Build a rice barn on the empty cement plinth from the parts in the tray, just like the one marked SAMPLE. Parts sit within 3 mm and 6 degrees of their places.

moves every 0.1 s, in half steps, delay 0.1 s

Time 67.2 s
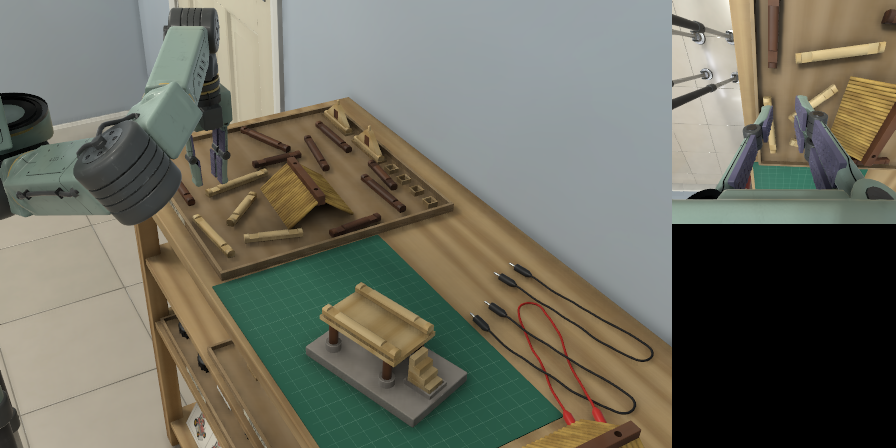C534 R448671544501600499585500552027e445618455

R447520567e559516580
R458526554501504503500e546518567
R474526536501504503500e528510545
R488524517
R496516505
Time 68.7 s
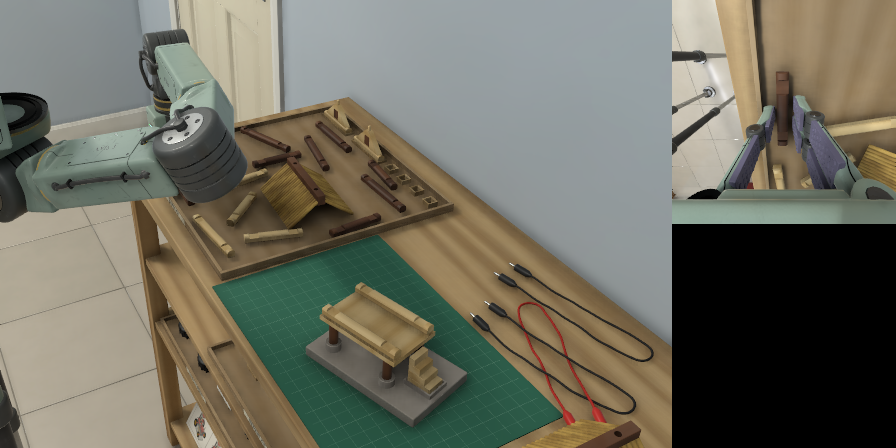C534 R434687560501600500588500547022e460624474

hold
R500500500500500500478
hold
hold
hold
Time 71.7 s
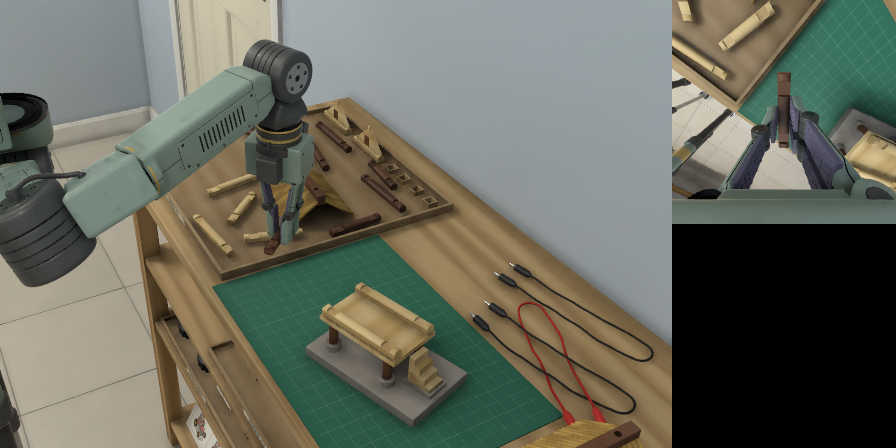C534 R485665493500600501593501464013e421626433

R571484409496532499500
R569488415499532497500
R565492420499530497500
R555502432496526499500
R542512448496520499500
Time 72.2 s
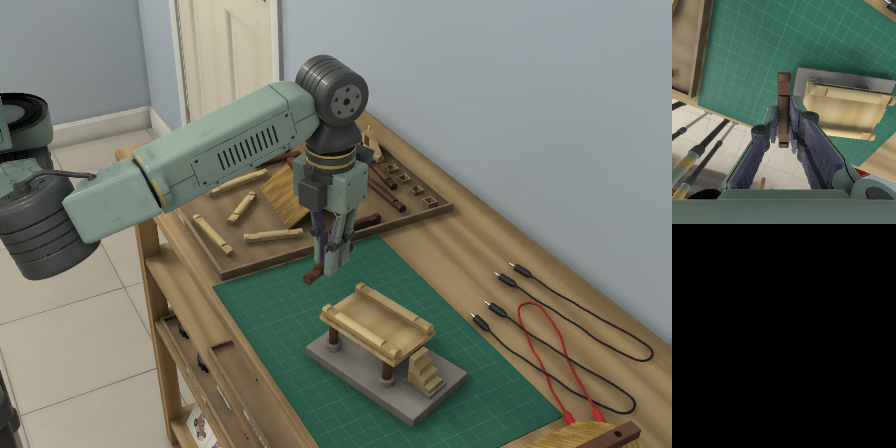C534 R503661470500600501579501439013e423625435

R524520470499512497500
R512520489
R505512497
R501504503
hold
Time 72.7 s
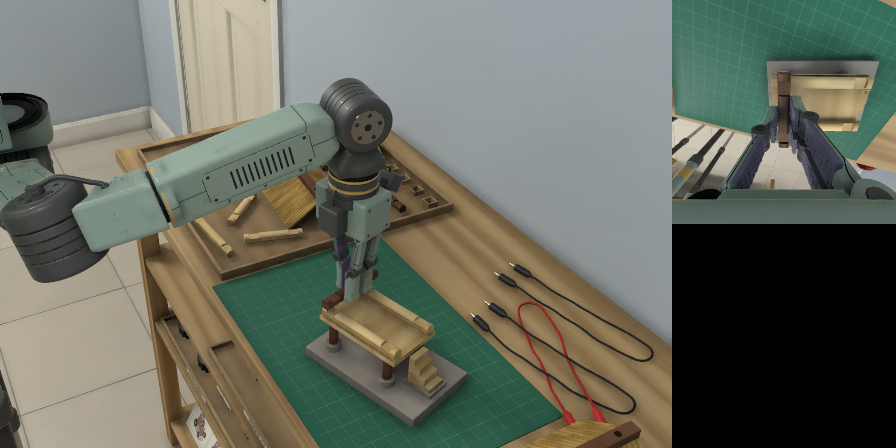C534 R509665462500600500573500432013e425627435

hold
R500508500
R500516500500502500500
R501520498
R501518498
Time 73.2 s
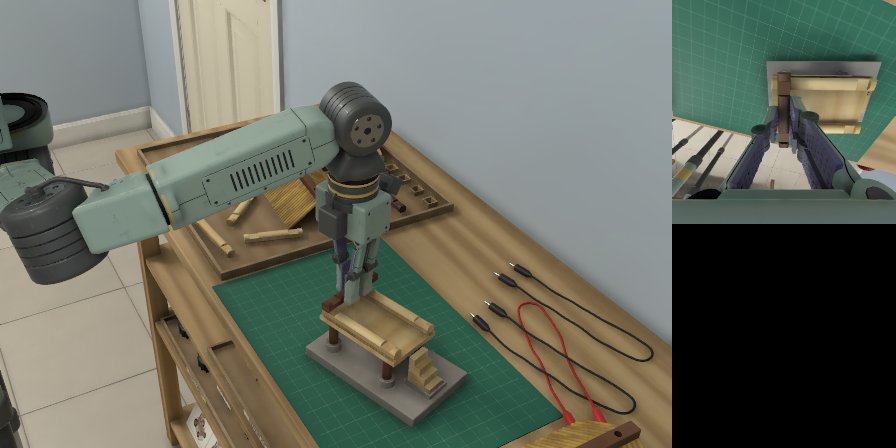C534 R509666462501600500573500431013e425627435

R500514500
R500508500
R500504500
hold
R502502501500500500500
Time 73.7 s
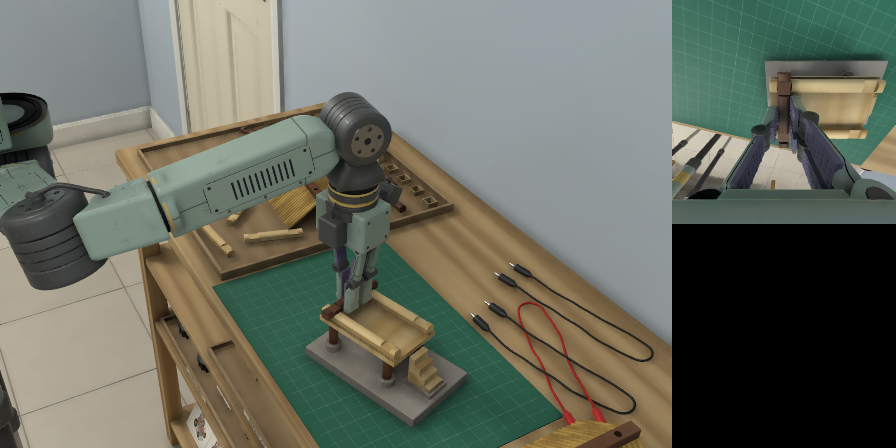C534 R509669462500600500572500431013e425629434

hold
hold
R500502500500500500510
R500504500500500500509
hold
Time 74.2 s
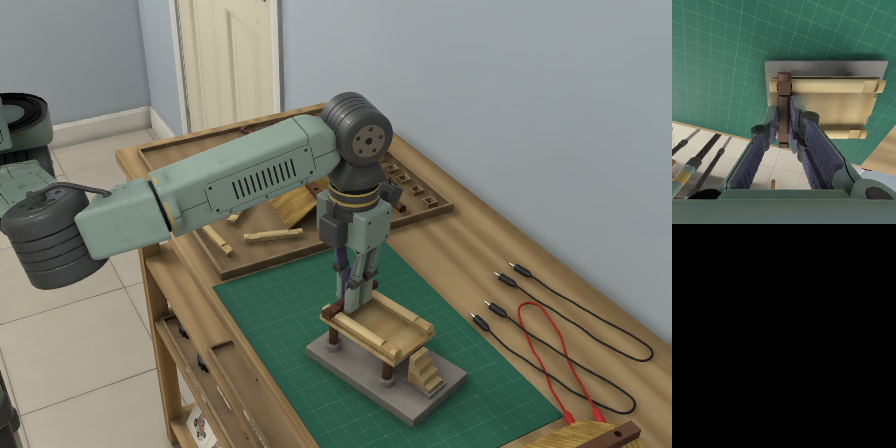C534 R509669462500600500572500431015e425629434

hold
R500498500
R500490500
R500480500500500500496
R501472509
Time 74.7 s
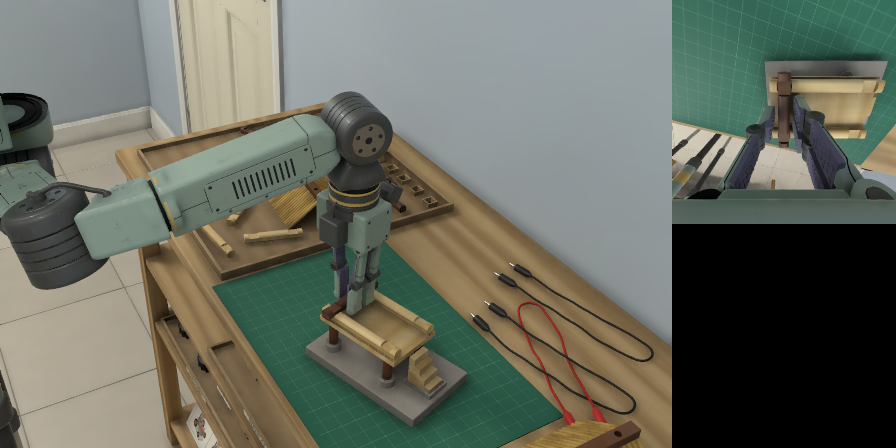C534 R509669462500600500572500431021e425628434

R501466523499500497500
R501474549497504497500
R504486575495506496500
R506498594494508494500
R504506600492508493500
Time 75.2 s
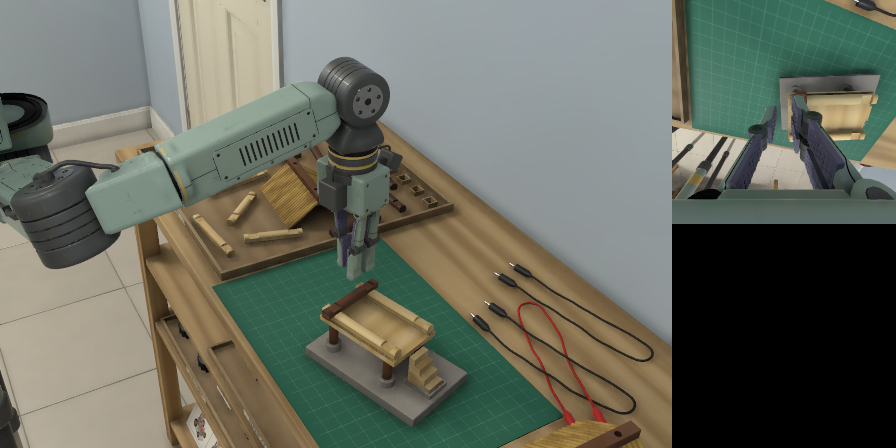C534 R509663475503600497570496429018e428624438

R503512602492510493500
R503516602494510494500
R504516606494508492500
R505516604492508491500
R505516602492510493500
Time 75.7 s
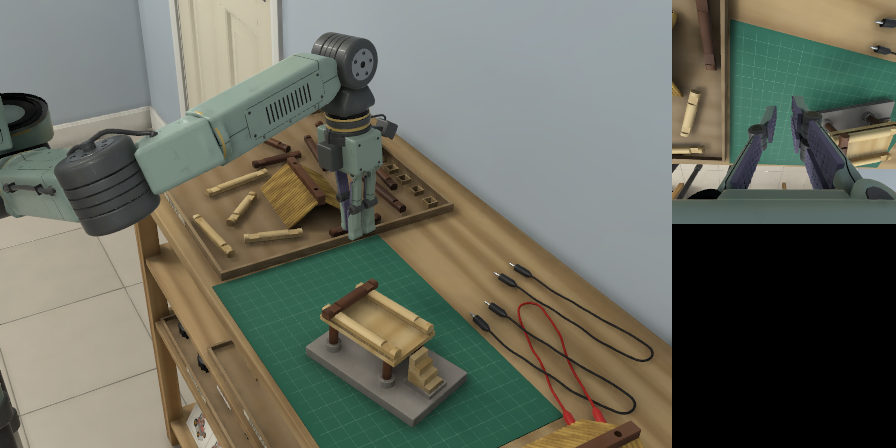C534 R510666502509599489563486424018e438619447

R505518604494510494500
R505522598494508494500
R503524591494508494500
R502526578494508494500e548522553
R503530558495506494500e542534539
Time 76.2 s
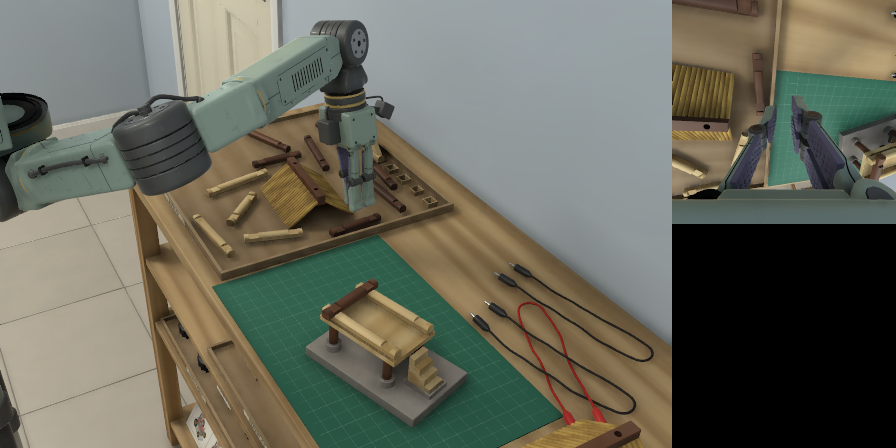C534 R511672528513597481556477420018e451616464

R502530534e526526523
R501524515498502499500
R501514504500500500500
R500506500
hold
